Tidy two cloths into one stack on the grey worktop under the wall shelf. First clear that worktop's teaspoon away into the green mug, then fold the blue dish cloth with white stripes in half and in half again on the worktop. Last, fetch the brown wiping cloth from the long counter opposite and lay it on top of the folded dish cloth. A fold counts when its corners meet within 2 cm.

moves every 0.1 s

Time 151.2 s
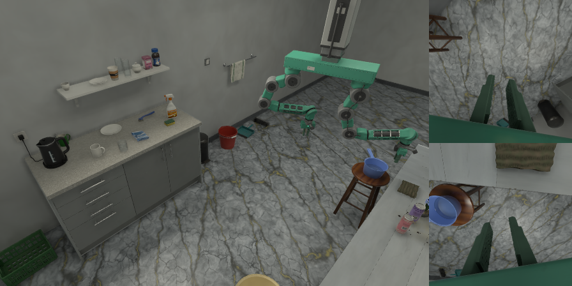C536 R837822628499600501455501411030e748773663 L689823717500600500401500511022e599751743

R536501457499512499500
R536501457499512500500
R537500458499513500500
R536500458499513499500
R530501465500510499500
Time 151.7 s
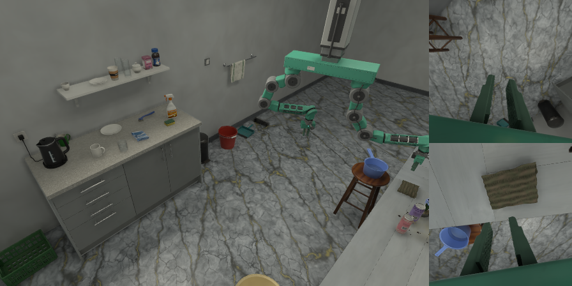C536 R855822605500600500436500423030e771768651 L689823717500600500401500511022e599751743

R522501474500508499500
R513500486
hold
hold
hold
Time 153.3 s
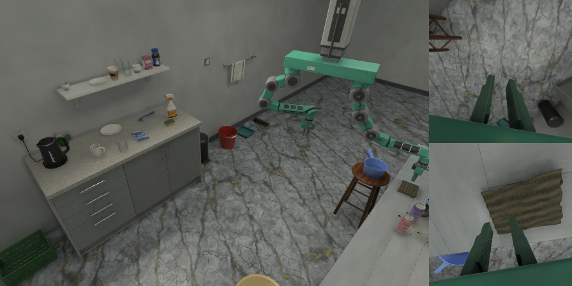C536 R862846603500600500433500426030e779765646 L689823717500600500401500511022e599751743

R500500500500500500500
hold
hold
hold
hold
R501499498
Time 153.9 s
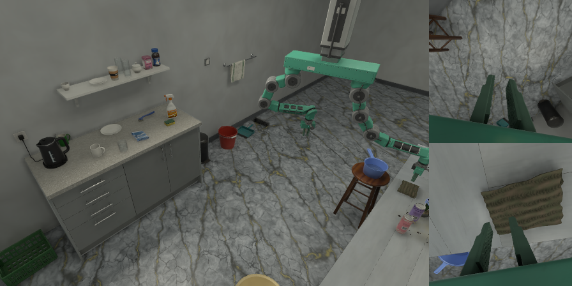C536 R862846603500600500433500426030e779765646 L689823717500600500401500511022e599751743

hold
hold
hold
R501509502
R503517504
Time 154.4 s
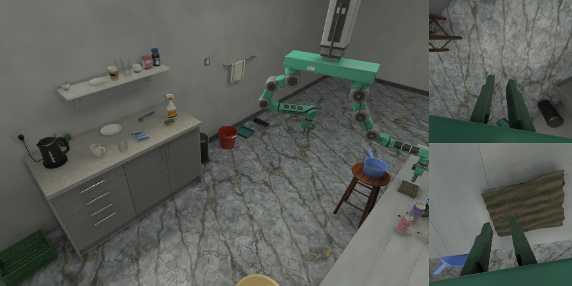C536 R863848603500600500433500426030e780765646 L689823717500600500401500511022e599751743

R503520505
R503518503
R502516501
R501514501
R500513501
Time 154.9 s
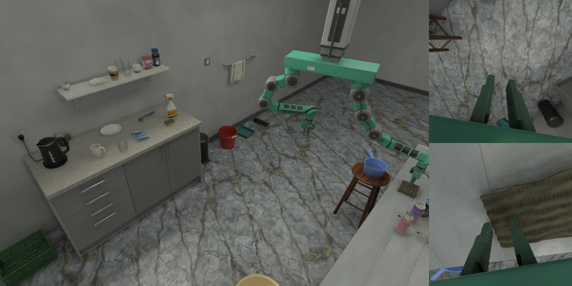C536 R864857605500600500433500426030e783764645 L689823717500600500401500511022e599751743

R500512500500500500492
R500507500
R499505500500500500490
hold
R498505502501500500490
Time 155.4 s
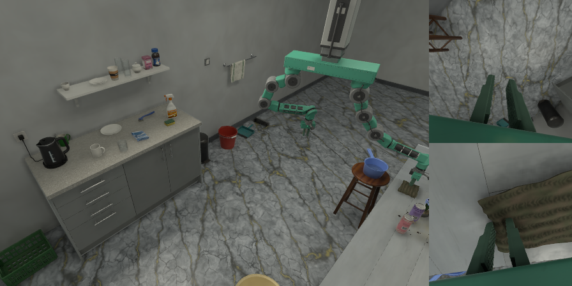C536 R864859604500600499433499426018e785763644 L689823717500600500401500511022e599751743

R499505503501500500490
R498505502501500500492
R498505502501500500494
hold
hold
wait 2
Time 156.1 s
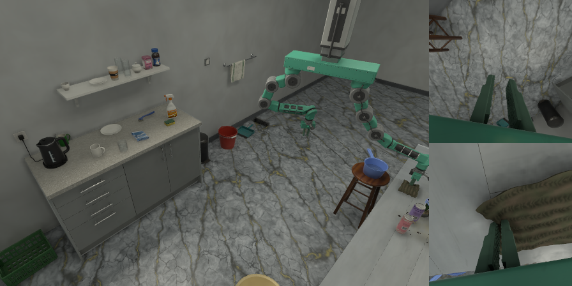C536 R864859604500600500433500426006e785762644 L689823717500600500401500511022e599751743

R494493498
R490480494
R488465489
R488454485
R487449484
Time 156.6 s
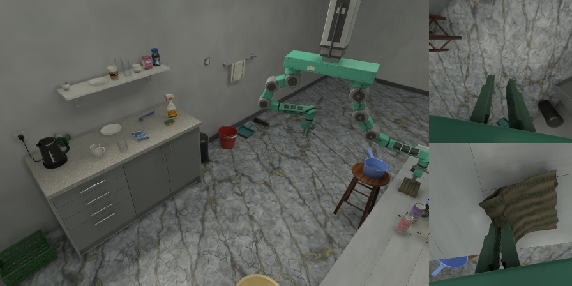C536 R860846600500600500433500426006e778766645 L689823717500600500401500511022e599751743

R486450485
R487449486
R487450490500499501500
R486453504500496501500
R483460520500494501500
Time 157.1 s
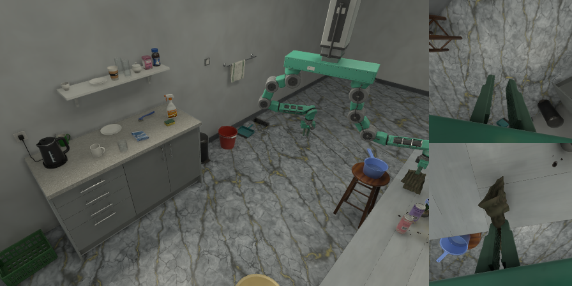C536 R853820595500600500435500424006e773766646 L689823717500600500401500511022e599751743

R482472536500491501500
R483482546501490501500
R484488550501489501500
R484490551500489500500
R484491552500489500490
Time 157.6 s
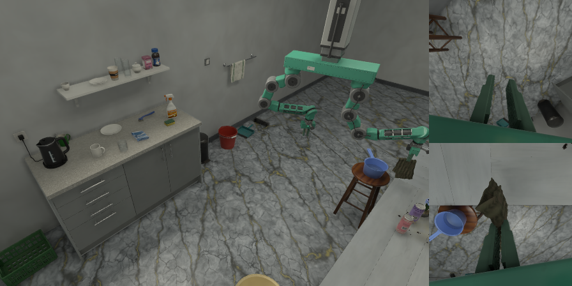C536 R844810618501600499449500414006e760769657 L689823717500600500401500511022e599751743

R484491552501489501500
R484490551501488501500
R484490552501488500500
R483492552501489500500
R484493552500489501500
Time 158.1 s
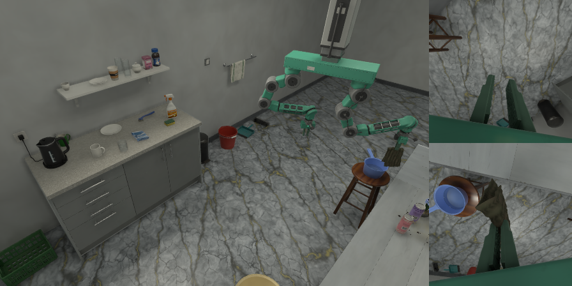C536 R835805645501600500468500405005e747770664 L689823717500600500401500511022e599751743

R484493552500489501500
R484494553501488500500
R484495552501488500500
R484496551501489501500
R484496551501489500500e493502495 Le500499500
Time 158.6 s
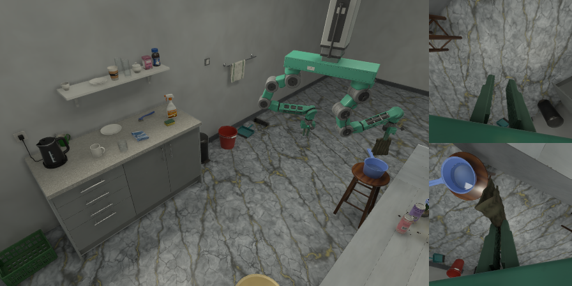C536 R827802672500600500488500401005e738769664 L689823717500600500401500511022e599751743

R484497552500489500500
R484497552501489500500
R484496551501488501500
R484496551501488501500e506497498
R485497550500489500500e508494499 Le500499500
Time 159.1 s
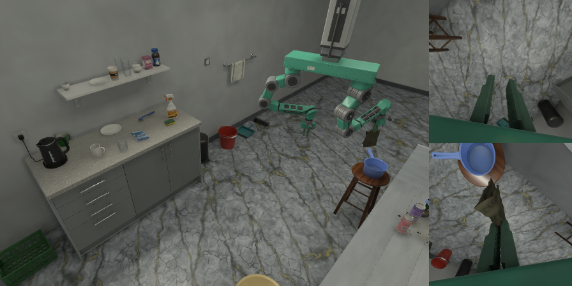C536 R819800697500600500507500400005e738769662 L689823717500600500401500511022e599751743

R487497542501491500500
R490498531501493500500
R495499518
hold
hold
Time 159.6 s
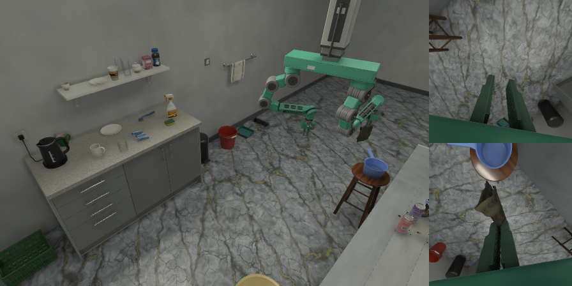C536 R814799714500600500519500402005e741768663 L689823717500600500401500511022e599751743

hold
R500499500500499500500
hold
R500500500
hold
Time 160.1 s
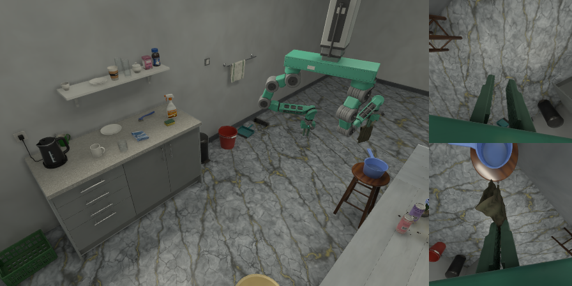C536 R814799714500600500519500402005e741768663 L689823717500600500401500511022e599751743

hold
B500501501
B501504504
B503508507
B504511510
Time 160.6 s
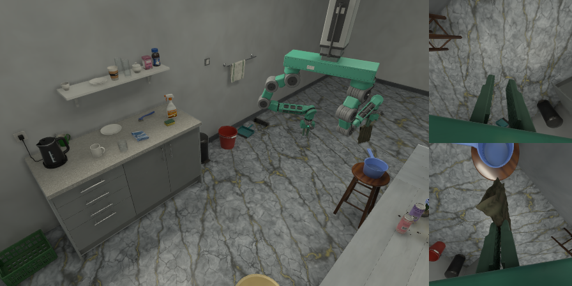C536 R813799716500600500520500402005e740768665 L688823718500600500400500509022e597751744

B505515513
B505518517
B507522520
B508525523
B509529526
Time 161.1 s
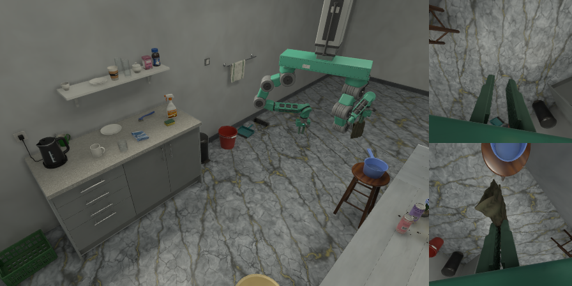C536 R804799732500600500527500404005e735768676 L680823726500600500400500503022e587751745

B509532529
B510535532
B511538535
B512541538
B513545540
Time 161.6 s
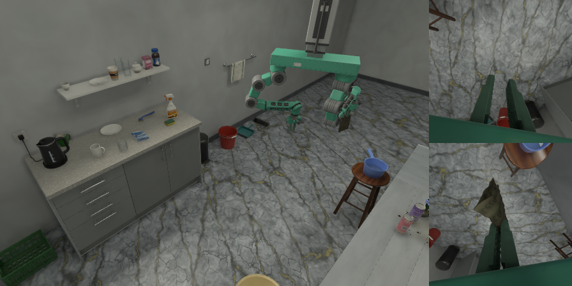C536 R785799761500600500538500408005e724768696 L663823739500600500400500490022e569751747

B513547543
B514550545
B515552547
B515555549
B515557552
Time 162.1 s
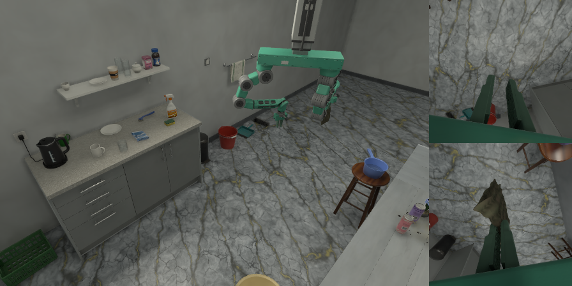C536 R757799793500600500552500415005e704768722 L639823752500600500403500475022e542751745

B516559554
B517561556
B517564557
B518565559
B518567560
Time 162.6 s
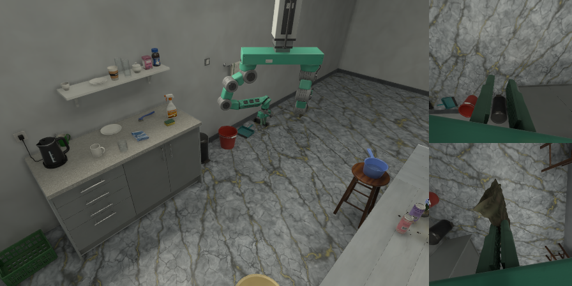C536 R712799828500600500569500427005e674768748 L605823764500600500410500456022e511751736

B518569562
B518570563
B519570564
B519572565
B519572565
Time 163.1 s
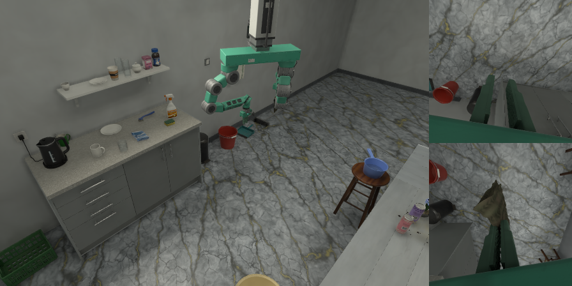C536 R646799858500600500585500448004e634768770 L560823769500600500425500434022e479751719

B519572566
B519573566
B519574567
B519575567
B519575567
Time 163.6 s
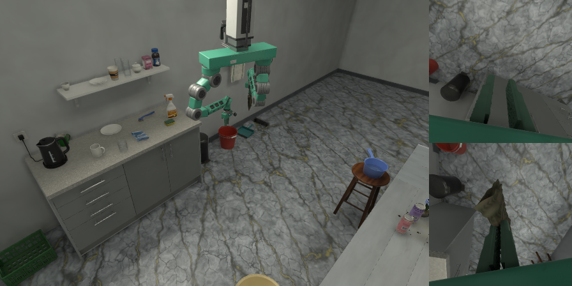C536 R578799869500600500596500471004e589768781 L517823761500600500444500417022e451751694

B520574567
B519573566
B519572565
B519572565
B519571565
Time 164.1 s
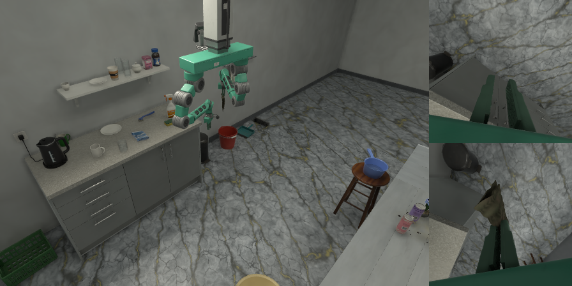C536 R510799864500600500600500495004e542768781 L477823744500600500466500406022e430751662

B518570564
B518569562
B518568561
B518566560
B517564558
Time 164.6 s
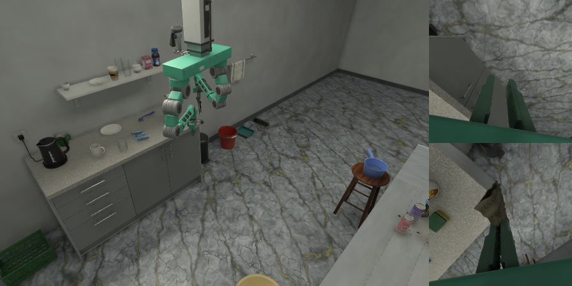C536 R455799846500600500599500516004e500768770 L448823722500600500487500401022e418751628

B517562556
B517560554
B516558553
B515555550
B515553548
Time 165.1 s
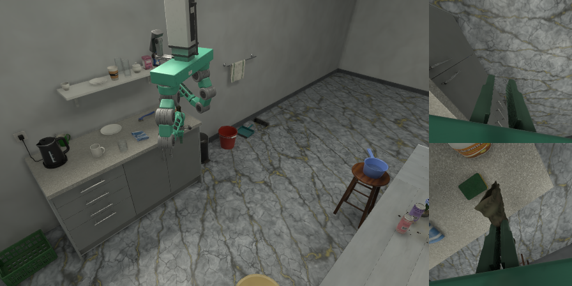C536 R401799815500600500592500538004e466768753 L423823692500600500509500400022e415751598

B514551546
B513548544
B513545541
B512542538
B512539535
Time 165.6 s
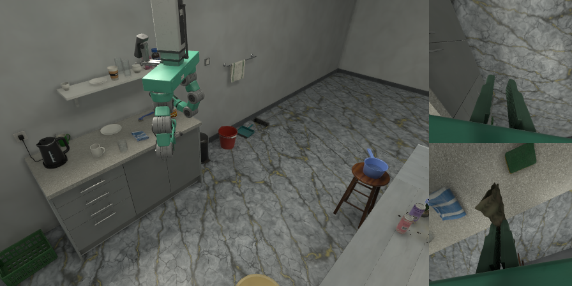C536 R368799785500600500585500553004e441768735 L409823667500600500525500403022e416751573

B511536532
B510533530
B508529527
B508526524
B507523521
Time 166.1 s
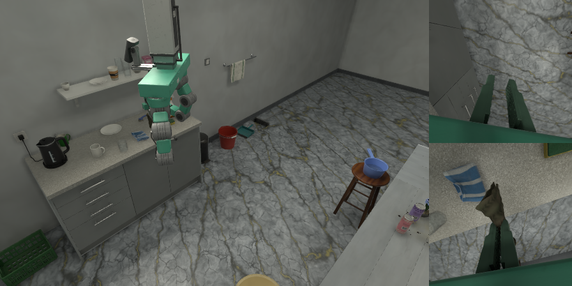C536 R350799764500600500579500561004e427768720 L402823651500600500535500406022e419751557

B506519518
B505515514
B504512511
B503509508
B502506505
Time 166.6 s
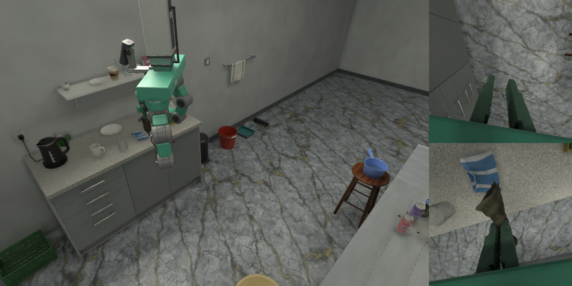C536 R340799751500600500576500565004e421768713 L399823641500600500540500408022e421751550

hold
hold
hold
hold
hold
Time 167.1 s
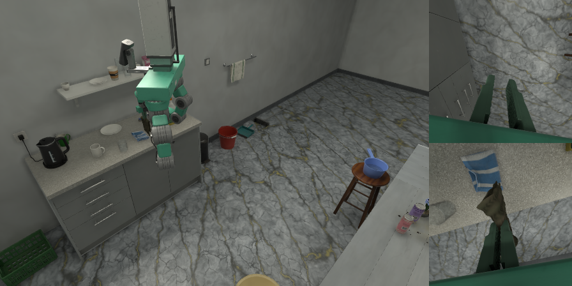C536 R340799750500600500575500566004e420768712 L399823641500600500541500409022e422751549

hold
hold
hold
hold
hold
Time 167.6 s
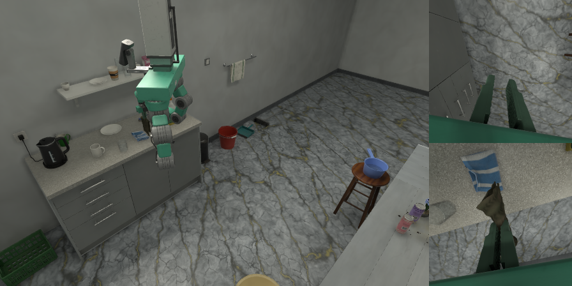C536 R340799750500600500575500566004e420768712 L399823641500600500541500409022e422751549

hold
hold
hold
hold
hold
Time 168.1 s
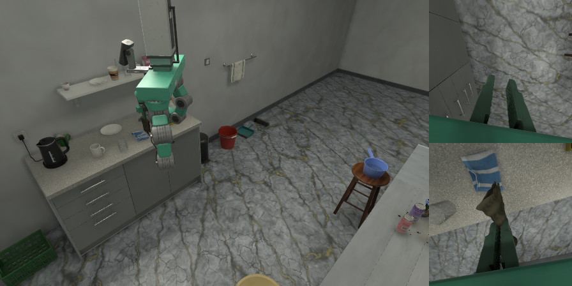C536 R340799750500600500575500566004e420768712 L399823641500600500541500409022e422751549

hold
R497505511
R494511524500501500500
R491516537500502500500
R490519543500503500500
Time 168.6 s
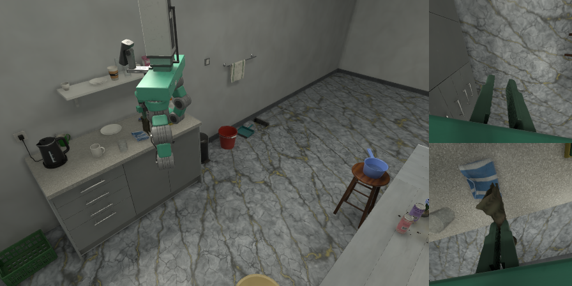C536 R337803759500600500576500564004e415769715 L399823641500600500541500409022e422751549

R487522543
R485524535501502500500
R483527516503502499500
R481528497503501498500
R480528486503500497500
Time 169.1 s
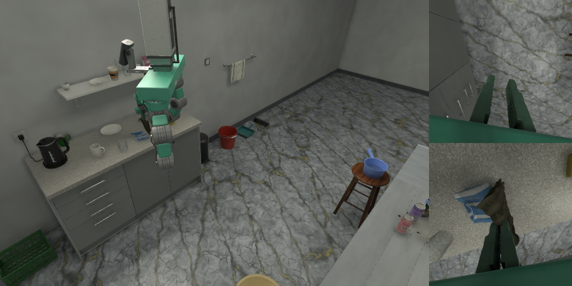C536 R329816772502600501579497561004e406770721 L399823641500600500541500409022e421751549

R479526484503500497500
R479526483503500497500
R479526483503499497500
R479525483502499498500
R479525483502500498500
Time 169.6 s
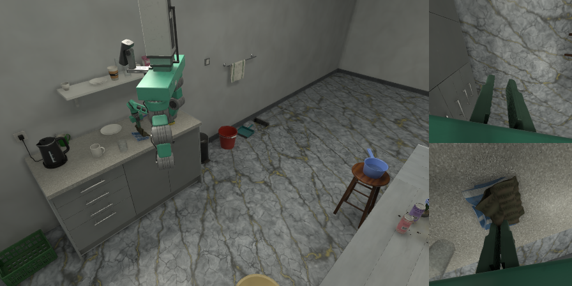C536 R319829764508599506578490562004e399771722 L399823641500600500541500409022e421751549

R480524485502500498500
R482524486502500498500
R484524487502500498500
R487524489502500498500
R488522490
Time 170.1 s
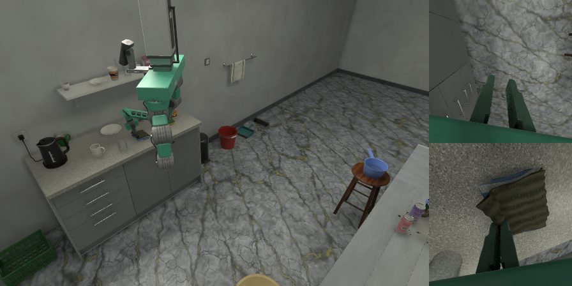C536 R309844756513599509578484561004e391769722 L399823641500600500541500409022e421751549

R490519492501500499500
R494512495
hold
hold
hold
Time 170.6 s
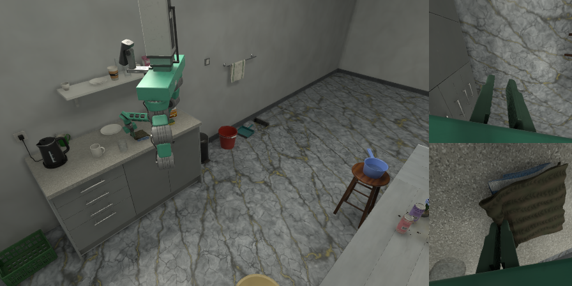C536 R306849754514599510578483561004e387769722 L399823641500600500540500409022e422751549

R500499500500500500521
R500500500
hold
hold
hold
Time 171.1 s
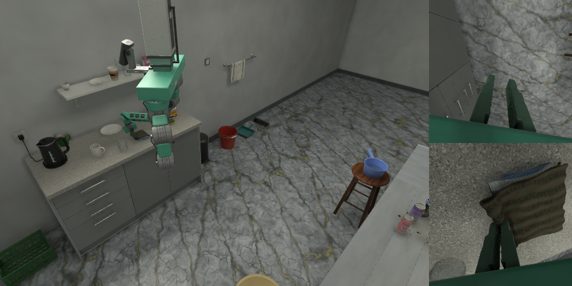C536 R306849754513599510578483561008e387769722 L399823641500600500541500409022e422751549

hold
hold
hold
hold
R496497497
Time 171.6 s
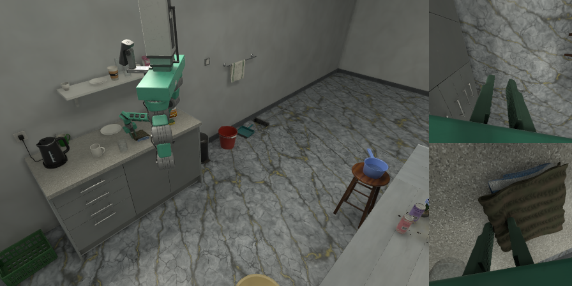C536 R306849753514599510578483561025e387769722 L399823641500600500541500409022e422751549

R490492493
R487482491
R488472491500500500514
R496464496499500501500
R504459503497500503500
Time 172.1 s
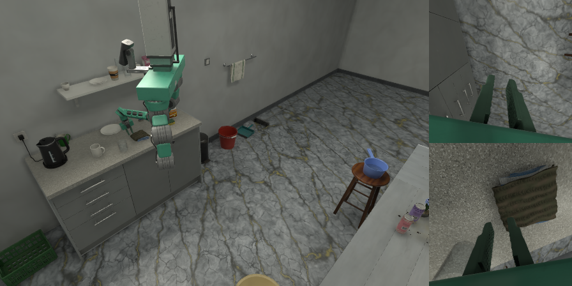C536 R301835750512599510578485561027e385767722 L399823641500600500540500409022e422751549

R512458510495500506500
R517461513494500507500
R517468513495500506500
R514475511495500505500
R509485507497500504500
